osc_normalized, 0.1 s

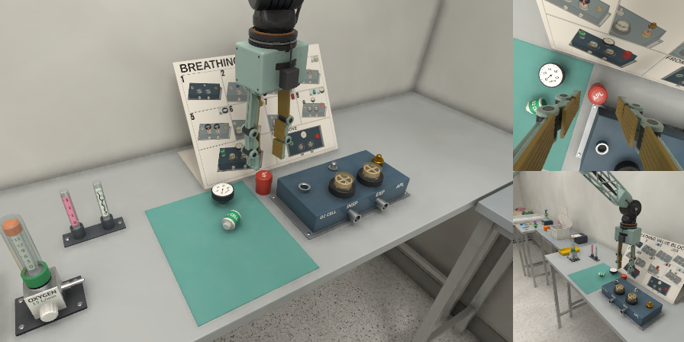R 916 -216 103, -1 -1 -100, 17 -98 1, 64. Base. Camera 367 147 512, 70 -43 -57, -50 -86 4

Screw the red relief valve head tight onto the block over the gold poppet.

[0.001, 0.004, -0.017, -0.001, 0.001, 0.004, 0.27, 0.000, 0.000, 0.000]
